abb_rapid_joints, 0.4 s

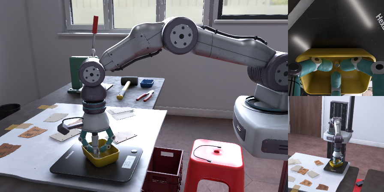R joints -20 64 56 59 92, 525 169 35, 1 0 -100, 31 -95 0, 14, tips 0 -13 111, 12 7 111, -12 7 112. Torso joints 556. Camera 280 730 389, 19 -93 -30, -98 -20 0
MoveAbsJ [-19.8,64.4,55.8,59.3,91.7], vmax, fine, tool0;
g_MoveTo 14.2;
Set_thumb [0.0,-13.0,111.3];
Set_index [12.2,7.1,111.1];
Set_middle [-12.4,7.2,111.9];
Set_torso [556.2];

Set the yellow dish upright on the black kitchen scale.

MoveAbsJ [-19.8,62.3,55.1,61.9,91.7], vmax, fine, tool0;
g_MoveTo 13.1;
Set_thumb [0.0,-13.3,110.4];
Set_index [11.1,7.0,111.1];
Set_middle [-11.5,7.2,110.9];
